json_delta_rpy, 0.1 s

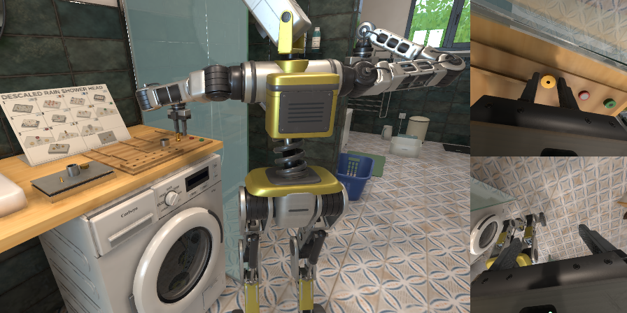R 241 -329 1130, 0 0 -100, 0 -100 0, 110. L 479 423 911, 0 0 -100, -53 -85 0, 35. Base. Camera -744 217 1257, 93 -5 -37, -6 -100 -2

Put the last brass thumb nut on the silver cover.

{}
